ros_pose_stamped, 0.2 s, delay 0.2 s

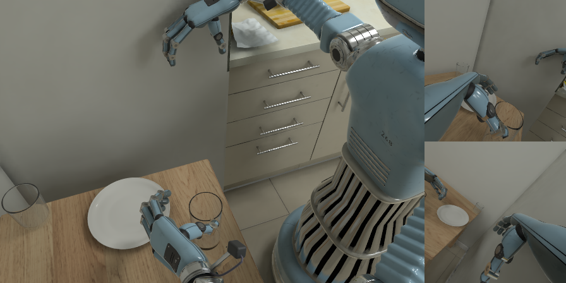R 460 -318 1030, 0 0 -100, 100 0 0, 108, tips 16 23 126, 25 155 127, 7 155 127, -11 156 122, -28 156 103. L 596 27 900, -66 -54 -53, -63 78 0, 102, tips 15 -30 126, 25 -148 127, 6 -148 127, -11 -150 122, -28 -152 106. Camera 670 378 1502, -23 -63 -74, -94 34 0
right_pose: {position: {x: 0.4604, y: -0.3177, z: 1.0297}, orientation: {x: -0.707, y: -0.707, z: 0.000, w: 0.000}}
right_gripper: {position: 0.1080}
right_thumb: {thumb_x: 0.0161, thumb_y: 0.0228, thumb_z: 0.1263}
right_index: {index_x: 0.0249, index_y: 0.1553, index_z: 0.1273}
right_middle: {middle_x: 0.0065, middle_y: 0.1551, middle_z: 0.1273}
right_ring: {ring_x: -0.0114, ring_y: 0.1558, ring_z: 0.1225}
right_little: {little_x: -0.0280, little_y: 0.1559, little_z: 0.1030}
left_pose: {position: {x: 0.5958, y: 0.0271, z: 0.8995}, orientation: {x: 0.292, y: -0.825, z: 0.163, w: 0.455}}
left_gripper: {position: 0.1021}
left_thumb: {thumb_x: 0.0152, thumb_y: -0.0298, thumb_z: 0.1260}
left_index: {index_x: 0.0248, index_y: -0.1483, index_z: 0.1273}
left_middle: {middle_x: 0.0064, middle_y: -0.1485, middle_z: 0.1269}
left_ring: {ring_x: -0.0113, ring_y: -0.1495, ring_z: 0.1224}
left_little: {little_x: -0.0277, little_y: -0.1518, little_z: 0.1063}

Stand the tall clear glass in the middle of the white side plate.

right_pose: {position: {x: 0.4604, y: -0.3179, z: 1.0297}, orientation: {x: -0.707, y: -0.707, z: 0.000, w: 0.000}}
left_pose: {position: {x: 0.5957, y: 0.0404, z: 0.8961}, orientation: {x: 0.293, y: -0.825, z: 0.163, w: 0.454}}
left_gripper: {position: 0.1022}
left_thumb: {thumb_x: 0.0161, thumb_y: -0.0298, thumb_z: 0.1265}
left_index: {index_x: 0.0247, index_y: -0.1484, index_z: 0.1269}
left_ring: {ring_x: -0.0113, ring_y: -0.1493, ring_z: 0.1225}
left_little: {little_x: -0.0278, little_y: -0.1525, little_z: 0.1062}
